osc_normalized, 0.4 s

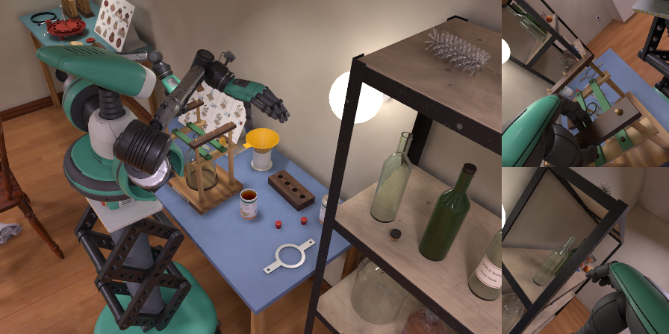R 316 -358 1380, 22 -43 -88, 40 -78 48, 96, tips 15 -12 123, 21 106 124, 4 106 125, -13 107 122, -28 104 102. L 347 236 1075, 10 -3 -99, -9 99 -4, 27, tips 15 -26 124, 23 -69 125, 6 -69 125, -10 -43 56, -22 -42 50. Base. Camera -300 -1093 2045, 46 60 -66, 80 -60 1

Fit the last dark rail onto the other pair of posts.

[0.000, 0.000, 0.000, 0.000, 0.000, 0.000, -1.00, 0.000, 0.000, 0.000, 0.000, 0.000, 0.000, 0.000, 0.000, 0.000, 0.000, 0.000, 0.000, 0.000, 0.000, 0.000, -0.002, 0.000, -0.020, 0.000, 0.000, 0.000, 0.74, 0.000, 0.000, 0.000, 0.000, 0.000, 0.000, 0.000, 0.000, 0.000, 0.000, 0.000, 0.000, 0.000, 0.000, 0.000, 0.000, 0.000, 0.000]
